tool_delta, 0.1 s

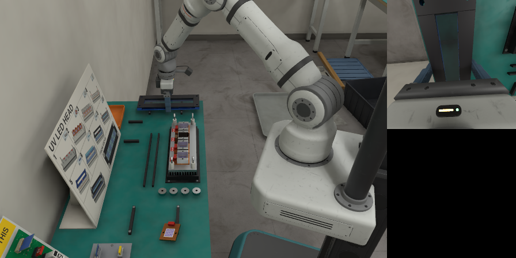R -107 765 1168, 1 100 0, 1 0 -100, 90. Base. Camera 1600, 0 61 79, 100 1 0

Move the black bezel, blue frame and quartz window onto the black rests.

R500501512500500500490 B500500500
